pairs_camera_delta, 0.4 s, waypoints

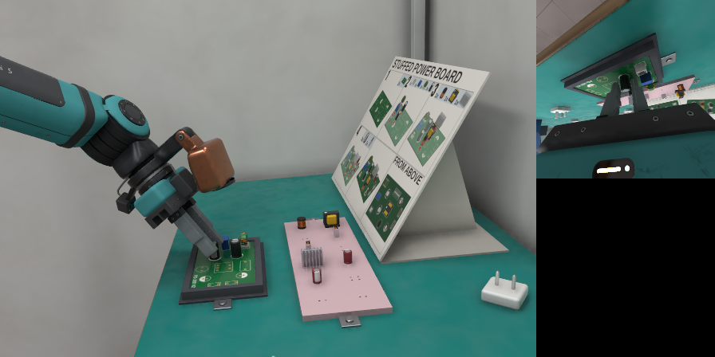R -87 99 745, 64 76 9, 23 -30 93, 20. Camera 344, -8 -95 -29

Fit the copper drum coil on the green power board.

position x=-2 y=-25 z=-8 rotation rx=+0.1 ry=+0.0 rz=+0.0
